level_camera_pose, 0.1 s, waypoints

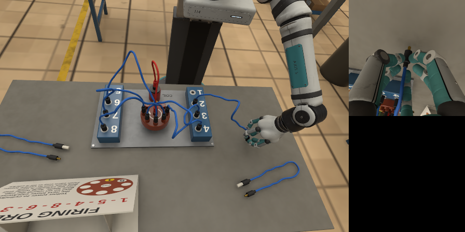R 399 673 356, -24 96 16, -74 -8 -66, 24, tips 0 -20 147, 19 -6 146, 12 16 147, -12 16 147, -19 -6 147. Base. Camera 1537, 10 84 54, 99 -12 0
R600668339476596516426492434024t500500500i500500500m500500500r500500500l500500500 B500500500

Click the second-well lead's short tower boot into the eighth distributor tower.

R599668339481598510430494429008t500508496i489504494m493490494r507491494l511504494
